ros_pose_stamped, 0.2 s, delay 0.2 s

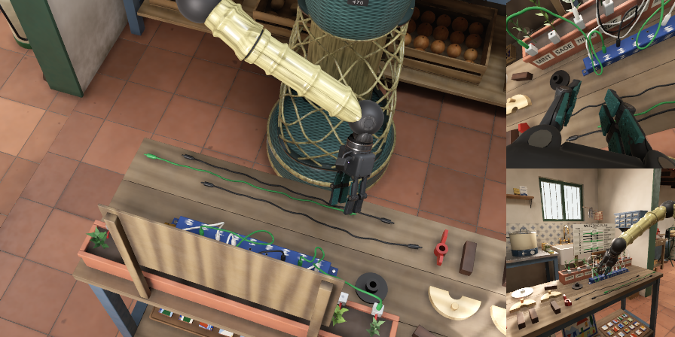R 794 41 946, 58 -4 -81, -62 -67 -41, 44. Base. Camera 1556 -59 2308, -51 -10 -85, -18 98 0
pose: {position: {x: 0.7944, y: 0.0409, z: 0.9462}, orientation: {x: -0.867, y: 0.393, z: -0.288, w: 0.106}}
gripper: {position: 0.0440}
base: {forward: 0.0000, left: 0.0000, turn_left: 0.000}

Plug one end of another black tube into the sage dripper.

pose: {position: {x: 0.8039, y: 0.1100, z: 0.9502}, orientation: {x: -0.846, y: 0.497, z: -0.176, w: 0.078}}
